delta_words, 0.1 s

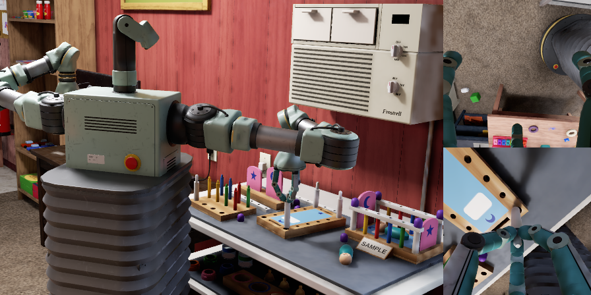R 214 529 1635, 0 100 0, -66 0 -75, 4, tips 0 -10 146, 9 5 147, -9 5 147. L -531 381 1968, 0 100 0, 97 0 -26, 142, tips 0 82 147, 71 -41 147, -71 -41 147. Base. Camera 669, 1 23 97, 100 -2 0

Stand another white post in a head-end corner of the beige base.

R left 1 close 4t500511494i482493489m517490489 L right 0 tipaway 0 B500500500
